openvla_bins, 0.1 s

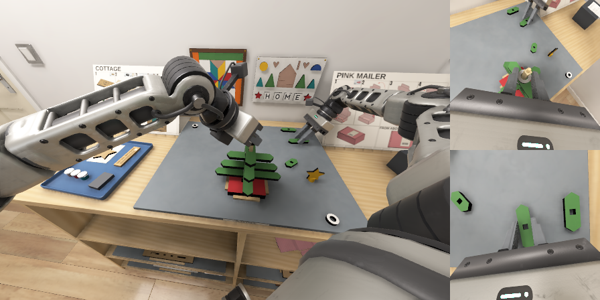R 320 -48 645, -50 68 53, -4 -63 77, 25. L 66 -31 372, 56 27 78, 61 50 -61, 27. Base. Head -31 39. Camera 401, 0 -77 -63

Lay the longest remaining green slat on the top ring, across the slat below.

128 128 128 128 128 128 0 128 132 132 128 128 128 39 128 128 128 128 128
